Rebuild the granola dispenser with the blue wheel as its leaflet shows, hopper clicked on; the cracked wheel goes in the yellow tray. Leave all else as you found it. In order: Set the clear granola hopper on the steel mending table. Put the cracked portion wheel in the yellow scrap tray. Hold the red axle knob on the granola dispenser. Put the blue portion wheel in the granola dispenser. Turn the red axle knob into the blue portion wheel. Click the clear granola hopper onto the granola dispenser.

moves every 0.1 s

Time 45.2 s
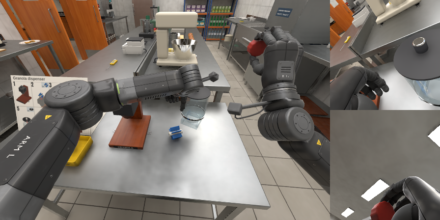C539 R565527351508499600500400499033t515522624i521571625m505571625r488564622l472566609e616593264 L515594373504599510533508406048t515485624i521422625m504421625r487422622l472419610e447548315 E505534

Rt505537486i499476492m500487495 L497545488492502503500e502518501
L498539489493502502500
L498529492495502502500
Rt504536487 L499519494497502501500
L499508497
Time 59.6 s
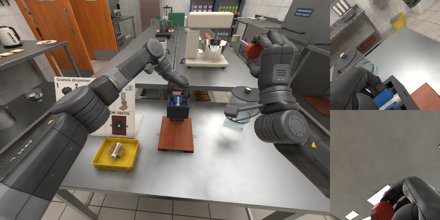C539 R562529351508499600500400499033t515522624i521571625m504571625r488564622l472566609e614595265 L514584369503600495402504519013t515467623i521438625m504440624r487439621l472441609e449552316 E505534

R471528495504502499500t503535488 Lt500502500i499499500m500498500r500498500l500498500
R466534492503502499500e474530499 Lt500503500i499498500m500498500r500497500l500497500
R464536489503502499500e474529497 Lt500504501i500498500m500497500r500497500l500497500
R465536486502502499500e475528493 L499500499t500510501i500492500m500490500r500492500l500490500e499497500
R466537483502501500500e476527490 L499498499t500520502i500484500m500484500r500488500l500485501
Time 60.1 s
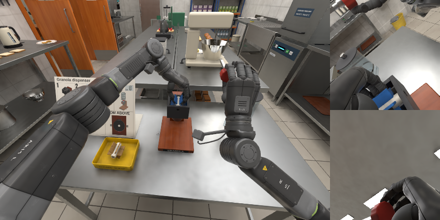C539 R546547347512493599498400493033t514522624i521571625m504571625r488564622l472566609e601611264 L514584369503600495402504519016t515467622i520435625m504437624r487434621l472436609e449552316 E505534

R467535479501500500500e479524486 L499490498t500524502i501482500m500480501r500488500l501486500
R469535476e481522484 L500481498t500514501i501490500m500481501l501490500
R470534474e483520483 L497472498500499500500t500510501i501499500m500487501
R469534474499499500500 L491468498500497500500i500503501m500500501
R468533474498499500500 L473469496500493501500t500497501m500506501
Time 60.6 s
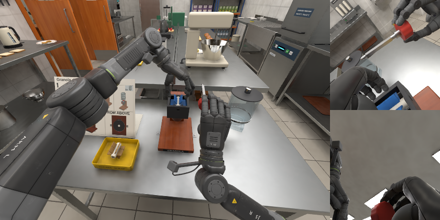C539 R530566335512493599498400493033t514522624i521571625m504571625r488564622l472566609e591623255 L513574369503600495402504517056t515489624i521421625m504415625r487422621l473420609e449546315 E505534

R468533474497499500500 L456474494500489501500t500495500i500502500m500508500
R467533476497498500500 L445479493500487500500
R467533479 L444481492500486500500m500502500e440498489
R471531486498499501500 L445480492501484501500
R476526494498499501500 L447477492501483502500
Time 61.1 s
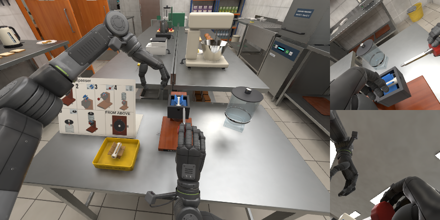C539 R514584324510497599499400497033t514522624i521571625m504571625r488564622l472566609e581630247 L487563366503600497400502493046t515484624i521423625m504422625r487422621l473420609e421545311 E505534

R487516505 L450478491501483502500
R497505511 L455479492502484502500
R502500509 L466485494502488501500
L478489495501492501500e482494489
Re502499504 L490494496500496501500
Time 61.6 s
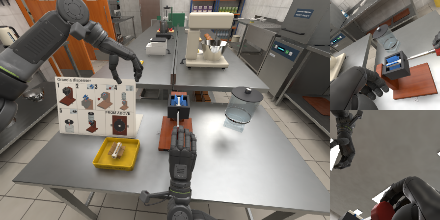C539 R511588327509498600500400498033t514522624i521571625m504571625r488564622l472566609e578631248 L466554363501600500405501469046t515484624i521423625m504423625r487422621l473420609e403542303 E505534

R501498499
hold
R501500499499500500500
hold
hold
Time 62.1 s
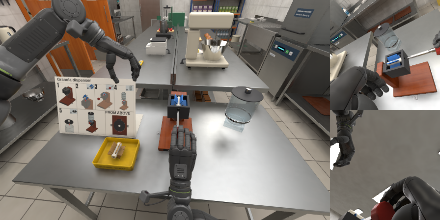C539 R510588327509499600500400499033t514522624i521571625m504571625r488564622l472566609e578631249 L465554363500600500405500467046t515484624i521423625m504423625r487422621l473420609e402541302 E505534

hold
hold
L503498499
L504498499
hold
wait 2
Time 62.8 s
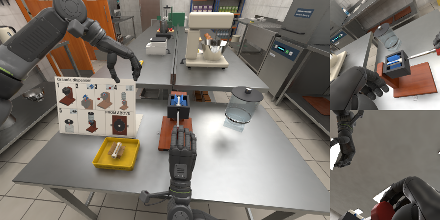C539 R510588327509499600500400499033t514522624i521571625m504571625r488564622l472566609e578631249 L466554363500600500405500467046t515484624i521423625m504423625r487422621l473420609e403541302 E505534

R502498504t505535488
R504498510500499499500
R504498514
R503499515t505537486i499476492m501487495
R502499515t505538485
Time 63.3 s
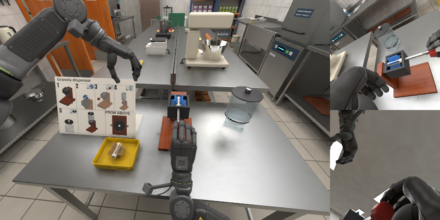C539 R512588333508499600499400499033t515522624i521571625m505571625r488564622l472566609e579629252 L466554363500600500405500467046t515484624i521423625m504423625r487422621l473420609e402541302 E505534

R502498514
R502498513t505540484i498474491m500486495
R502498511t505541484
R502499507
Rt505541483
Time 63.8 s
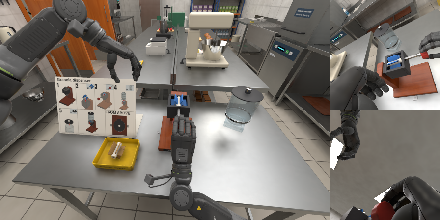C539 R512588339508499600499400499033t515522624i519571625m504570625r488564622l472566609e578628255 L466554363500600500405500467046t515484624i521423625m504423625r487422621l473420609e402541302 E505534

Rt505539485i500475492
hold
Rt504537486i500476492
hold
Rt503536487i500477493m501487496
R501499499500500502500
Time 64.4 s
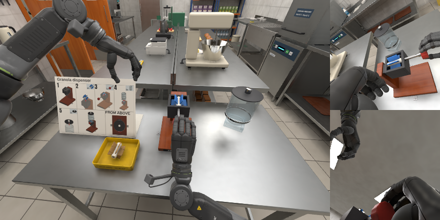C539 R512588339508499600499400499033t515522624i519571625m503570625r488564622l472566609e578628256 L466554363500600500405500467046t515484624i521423625m504423625r487422621l473420609e402541302 E505534

R501499501500500505500
R501499503501500509500
R501499505502500513500
R501499506502500517500t503535488i500478493
R501498506501500518500
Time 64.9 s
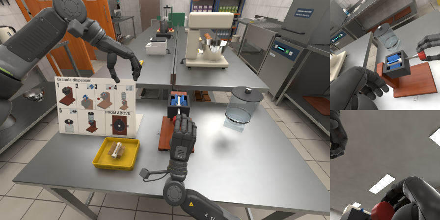C539 R512588342508499600521402498033t515522624i520571625m503570625r488564622l472566609e572629256 L466554363500600500405500467046t515484624i521423625m504423625r487422621l473420609e402541302 E505534

R501498506501500519500
R502499507502500520500t502534488m502488495
R502499508502500520500
R502499508501500519500
R501499507501500519500t504539485i500476492m501486495
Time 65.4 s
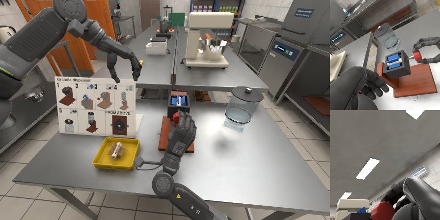C539 R513588346508500600553415495034t513522624i520571625m505571625r488564622l472566609e561630258 L466554363500600500405500467046t515484624i521423625m504423625r487422621l473420609e403541302 E505534

R501499506501500519500t505541483i500474491
R502500509501500517500t507543482i500473491m500484495e484497508
R503500511501501512500t510542483i499474491e491495511
R503500514500500507500t511541483e496493513
R504501519499500503500t510541483i499477493m500486496e501492515
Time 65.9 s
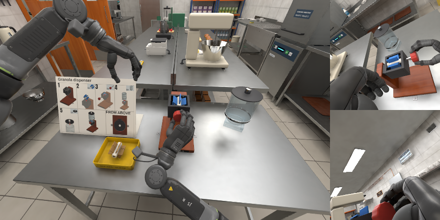C539 R513588350508500600571430494033t512522624i520570625m504571625r488564622l472566609e554629262 L466553363500600500405500467046t515484624i521423625m504423625r487422621l473420609e403541303 E505534

R503500517t507540483e502493514
R502500510t505539484i500478493m501488496e501495509
R501499505t504536486i498478493
Rt505534487
Rt505533488i498479494
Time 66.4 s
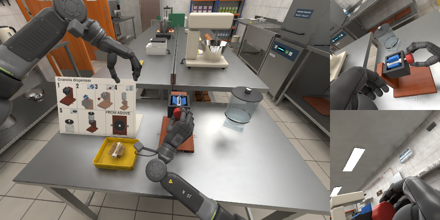C539 R513588354509500600571430494033t511523624i522571626m504572625r488564622l472566609e555626266 L466554363500600500405500467046t515484624i521423625m504423625r487422621l473420609e403541303 E505534

hold
hold
Rt504527492i498484496m500490497
Rt501509498i499495499m500497499
R502500501t500499500i500501500m500501500r500501500l500501500
Rt500499500i500501500r500502500l500502500
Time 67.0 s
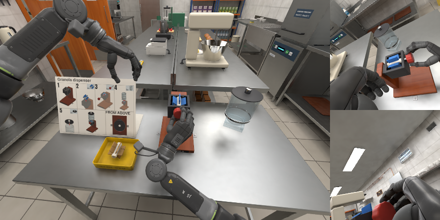C539 R513588354509500600571430494035t511522624i522572626m504573625r488565622l472566609e555626266 L466554363500600500405500467046t515484624i521423625m504423625r487422621l473420609e403541303 E505534

R501500500t500499500i500502500m500502500r500503500l500503500
R501499499t500498500i500502500m500502500r500503500l500503500
R501499497t501494500i500505500m500506500r500507500l500507500
R500499495t503489500i499510500m500510500r500513500l500514500
R500499489t503487500i499514500m500514500r500514500l500519500
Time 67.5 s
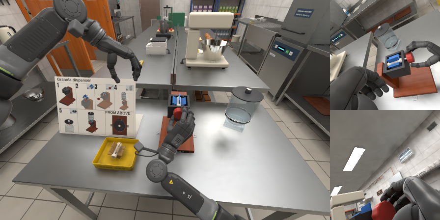C539 R514588353509500600571430494048t512515624i522578626m504579626r488573622l472575609e555627265 L466554363500600500405500467046t515484624i521423625m504423625r487422621l473420609e403541302 E505534

R501499482500500501500t503485501i499516500m500516500r500517500l500516499
R508499478498498503500t502484501i499516500m500517500r500519500l500514497
R518498479496497505500t501483500i500516499m500518500r500518500l500512495
R535498489493495508500t501484497i500516496m500518497r500518498l500515493
R549498499490494511500t500484493i500516492m500517492r500519495l500514491e535504486
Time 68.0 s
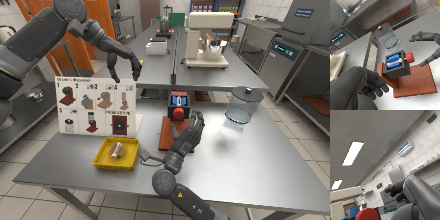C539 R521588345504507600576435502096t515490624i521604625m504606625r488601622l473598605e562630257 L466554363500600500405500467046t515484624i521423625m504423625r487422621l473420609e403541302 E505534

R556496506489493512500t500485492i500518489m500515490r500519492l499517488e540500489
R557494508490493512500t498483490i500517488m500518487r500517490l498517487e541496490
R556493509492493511500t500483488i500516488m500515489r500515489l497517484e542492491
R555493510492492511500e543489492
R555492511493492511500t501494494r500508493e546485493
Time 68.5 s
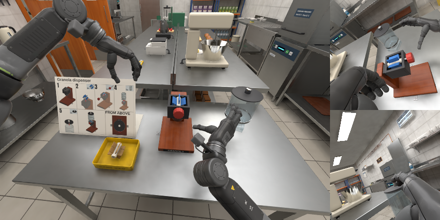C539 R549587350487523596586454523096t514466609i521628608m504630609r488627608l471621588e584628252 L466554363500600500405500467046t515484624i521423625m504423625r487422621l473420609e402541302 E505534

R555491512494492511500t501498497l499504495e548481492
R555492512494491510500e549476489
R555492513495491510500e549472486
R555493513496490511500e547469484
R554494514497490511500e544467483
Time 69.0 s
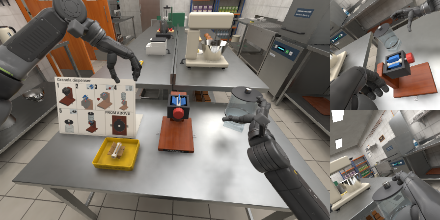C539 R576583357466528590587474541096t515464606i521630607m504631608r487631604l470624584e609615245 L466554363500600500405500467046t515484624i521423625m504423625r487422621l473420609e402541302 E505534

R555497516498489511500e540465482
R554499518500488512500e535463484
R552505520502487512500
R548511521504487512500
R540521522507487511500
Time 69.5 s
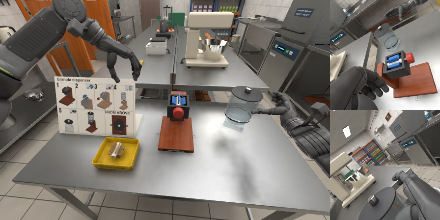C539 R602583366441516579579491560096t515464606i521630607m504631608r487631604l470624584e625596239 L466553362500600500405500467046t515484624i521423625m504423625r487422621l473420609e402541302 E505534

R533529522509488510500
R524536521511490508500
R515537518511492507500
R505532513508494505500
R501521508506496503500
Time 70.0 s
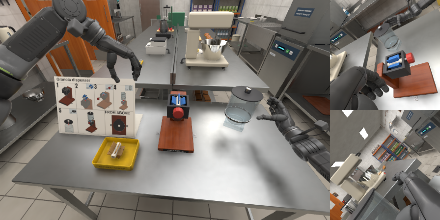C539 R613599376427493568569489572096t515464606i521630607m504631608r488631604l470624584e624593250 L466553362500600500405500467046t515484624i521423625m504423625r487422621l473420609e402541302 E505534

R499510504
hold
R499499499 L499499498
hold
hold
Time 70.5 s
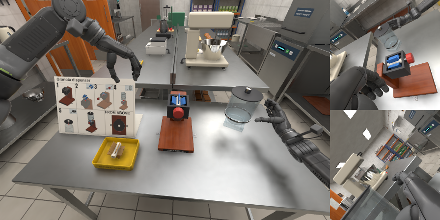C539 R613601377426491567568488573096t515464606i521630607m504631608r488631604l470624584e622594252 L466553362500600500405500467046t515484624i521423625m504423625r487422621l473420609e402541302 E505534

hold
hold
R498498500
hold
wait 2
R492496502
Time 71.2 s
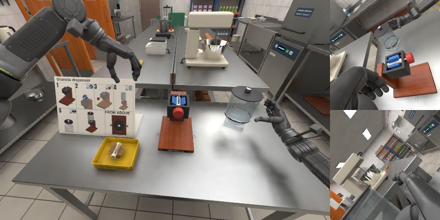C539 R613601377426491567568488573096t515464606i521630607m504631608r488631604l470624584e622594252 L466553362500600500405500467046t515484624i521423625m504423625r487422621l473420609e402541302 E505534

R485494506
R481494510500500499500
R482495512
R483497512
R485498512
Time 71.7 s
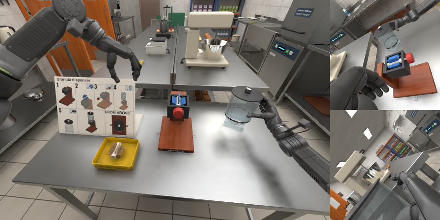C539 R605600382426492567568488573096t515464606i521630607m504631608r488631604l470624584e619596256 L466553362500600500405500467046t515484624i521423625m504423625r487422621l473420609e402541302 E505534

R486497511
R488497509
R493498505
R497498501
hold
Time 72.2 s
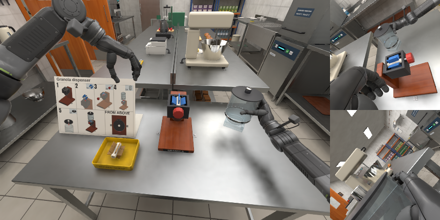C539 R600599387426492567568488573096t515464606i521630607m504631608r488631604l470624584e616597260 L466553362500600500405500467046t515484624i521423625m504423625r487422621l473420609e402541302 E505534

hold
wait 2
Rt500502503i500496503m500497503r500497503l501497504
R500498499500500501500t500508507i500491507m500491507r500492508l502492509
Rt500511509i500487510m500487510r500489510l502489511
Rt500511508i500488509m500487509r500488509l501489510
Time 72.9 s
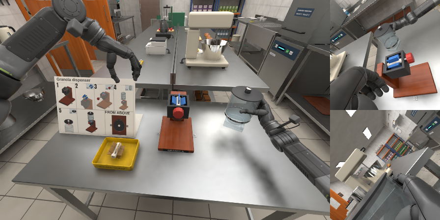C539 R601599386426491567568489573096t515472613i521622614m504622616r488622612l472615594e616597260 L466553362500600500405500467046t515484624i521423625m504423625r487422621l473420609e402541302 E505534

Rt500508505i499500500m500491506r500486509l501489509
Rt500511506i499494502m500498499r500497502l500501500
R498498499t500522508i499486504m500494499r500498501
Rt501536510i500478507m501490500r500501498l500504497
Ri500479507m501489502r500498500
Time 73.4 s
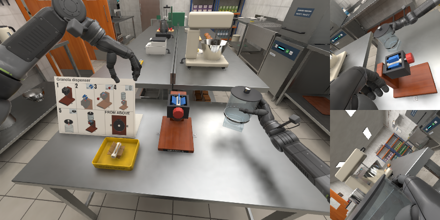C539 R601599387426491567568489573096t516482619i521618616m504618617r487617615l472613596e616597260 L466553362500600500405500467046t515484624i521423625m504423625r487422621l473420609e402541302 E505534

Rt500536507i500473509m500484505r501490503l500497502
Rt500536506i499472509m500484505r501492503l500498502
Rt499537506m500484505
Ri500472508r501494502l500498501
Rr501494502l500499501
Rl500498501
Rt498538506r501493502l500498502
